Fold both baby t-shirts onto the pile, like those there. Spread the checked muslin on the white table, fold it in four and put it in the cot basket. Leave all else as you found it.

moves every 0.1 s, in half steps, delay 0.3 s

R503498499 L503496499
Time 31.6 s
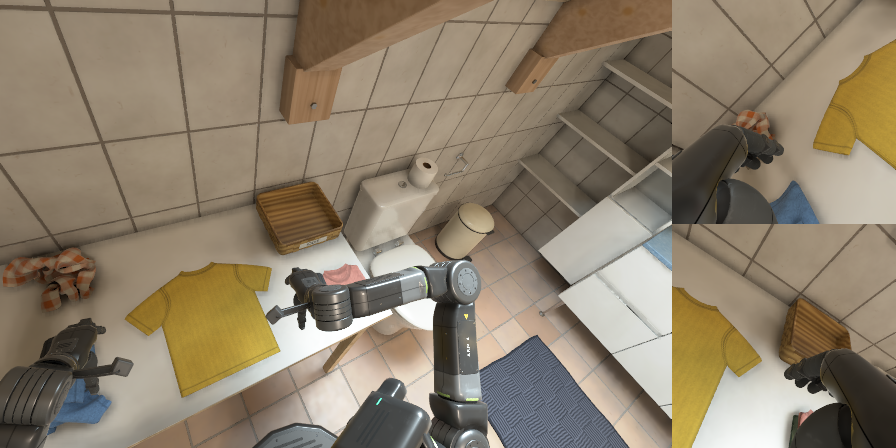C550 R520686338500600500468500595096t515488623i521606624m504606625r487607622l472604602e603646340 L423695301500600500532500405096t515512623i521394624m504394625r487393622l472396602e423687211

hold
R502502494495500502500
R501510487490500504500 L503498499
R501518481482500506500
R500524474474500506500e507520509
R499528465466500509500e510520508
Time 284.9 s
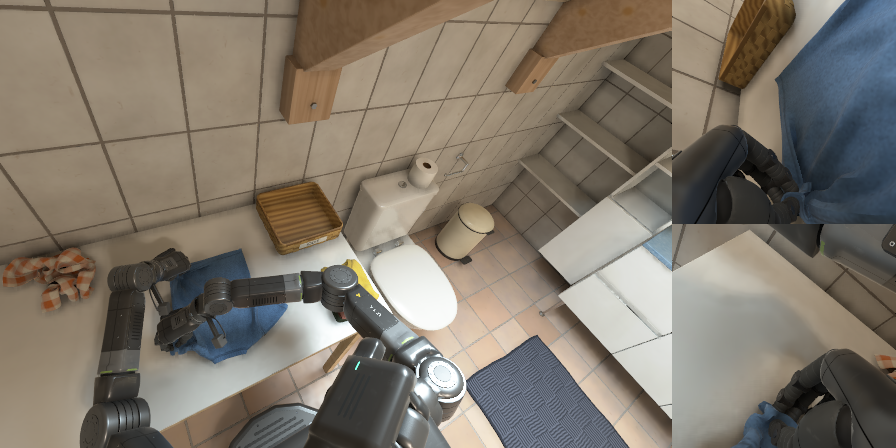C550 R447743325492600496410491458000t516542622i521558625m504558624r488554622l472555609e548691353 L434739376480594528431507428000t515459623i520444625m504446625r488450622l473448610e439709273

R491482490 L497492501498504499500
R493480491503498499500 L497492501498504499500
R496480494503498499500 L499492502498504499500
R498478495 L499492502498504499500
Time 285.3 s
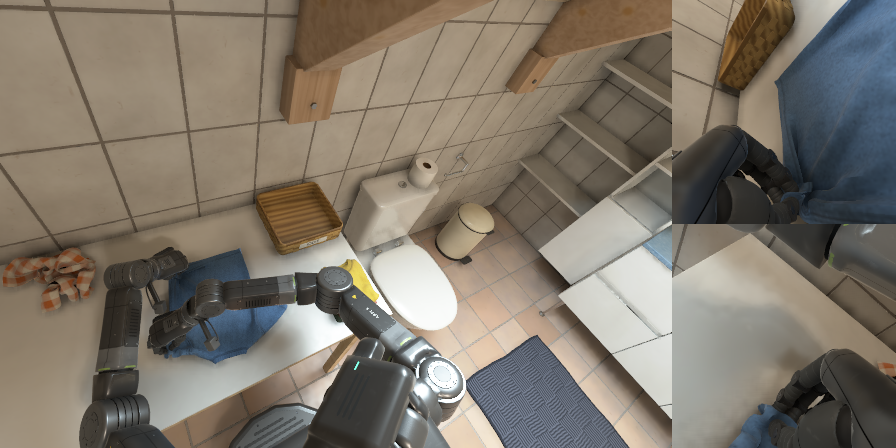C550 R444741322494600497410493457000t516542622i521558625m504558624r488554622l472555609e545690350 L433738376482594528429507430000t515459623i520444625m504446625r488450622l473448610e439708274

R505476498499498502500 L500492504497506501500
R511472500496498505500 L500492504495506502500
R515468506495498507500e518490519 L504492506495506502500
R518468508496498509500e523482523 L504490506495506502500
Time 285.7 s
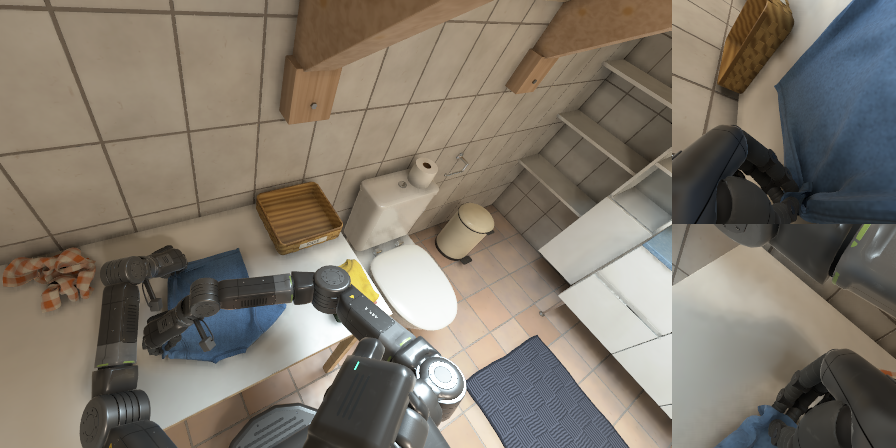C550 R443738321495600498410494456000t516542622i521558625m504558624r488554622l472555609e543688350 L432737377483595527427506432000t515459623i520444625m504446625r488450622l473448610e439706276

R522470509496498509500e527486524 L504492506495506502500
R522472509494498508500 L506490507495504502500
R524476510495498507500 L508494506493504501500
R526478511495500507500 L508490508494504504500
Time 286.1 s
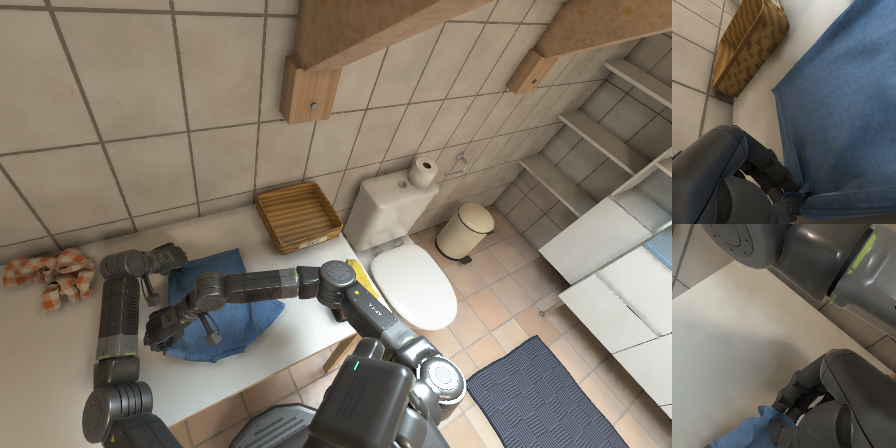C550 R445732322490599495412489455000t516542622i521558625m504558624r488554622l472555609e546686353 L432737378483596524424503435000t515459623i520444625m504446625r488450622l473448610e440703280

R528482512495500507500 L506492507497504503500
R525484513497500507500 L506494507497504503500
R523488512498500506500 L507494505497504503500
R522490509496500505500 L507494505497504501500
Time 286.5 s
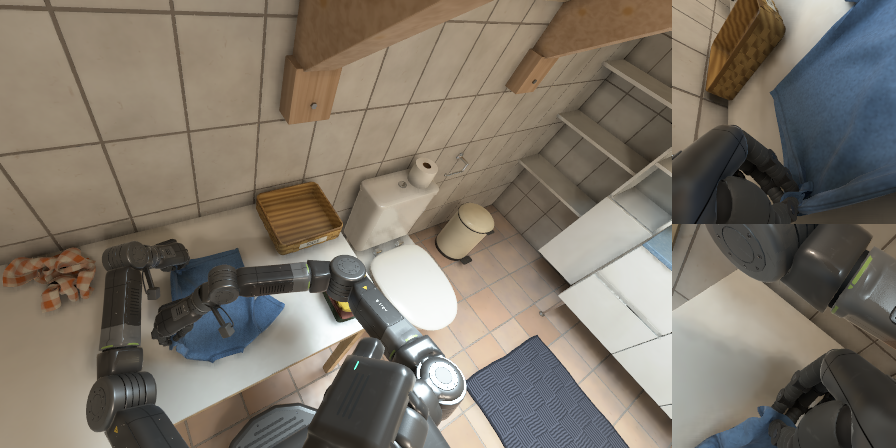C550 R450727325484598491413482455000t516542622i521558625m504558624r488554622l472555609e554686358 L433735379482596520422499438000t515459623i520444625m504446625r488450622l473448610e441699284

R516494504 L506494502497502501500
hold
R503498499
hold
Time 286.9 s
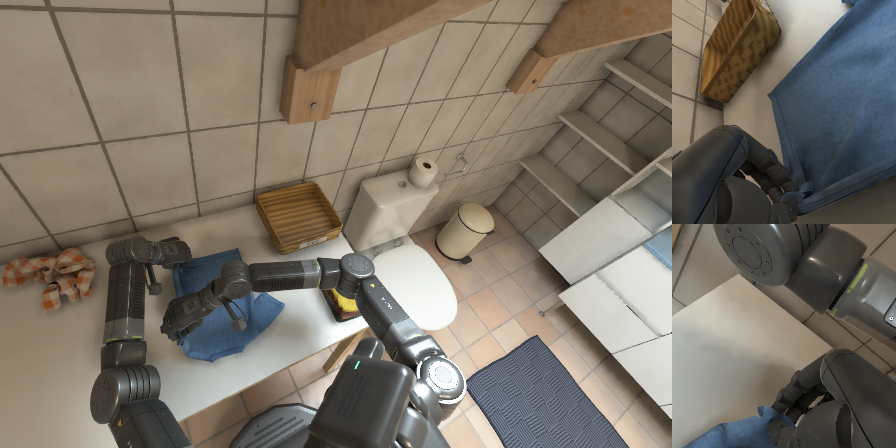C550 R454725327481598489413478455000t516542622i521558625m504558624r488554622l472555609e559687360 L434734380482597519420497440000t515459623i520444625m504447625r488450622l473448610e442697286

hold
R511498505499500502500 L504498502
R518498510498500506500 L506498502497502501500
R525498513496500509500 L509498504497502503500
R527498513496500509500 L509496504496502505500
